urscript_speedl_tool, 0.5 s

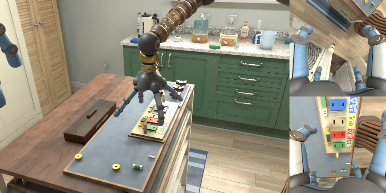R 13 548 923, 1 100 0, 40 -1 -92, 175, tips 0 -96 179, 146 0 157, 0 99 179, -146 0 157. L -297 154 353, 0 100 0, 49 0 87, 195, tips 0 110 179, 110 0 179, 0 -110 179, -110 0 179. Base. Camera 664, -1 46 89, 100 2 0

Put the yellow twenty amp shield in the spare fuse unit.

speedl(in_tool([0.114, -0.235, -0.001, -0.04, 0.05, 0.39]), a=5) # right
rq_move(63) # right
set_thumb([0.000, 0.019, 0.001]) # right
set_index([0.000, 0.000, 0.000]) # right
set_middle([0.000, -0.035, 0.000]) # right
set_ring([0.000, 0.000, 0.000]) # right
speedl(in_tool([0.000, 0.003, -0.001, 0.00, 0.00, 0.00]), a=5) # left
rq_move(0) # left
set_thumb([0.000, 0.000, 0.000]) # left
set_index([0.000, 0.000, 0.000]) # left
set_middle([0.000, 0.000, 0.000]) # left
set_ring([0.000, 0.000, 0.000]) # left
set_base([0.000, 0.000, 0.000])
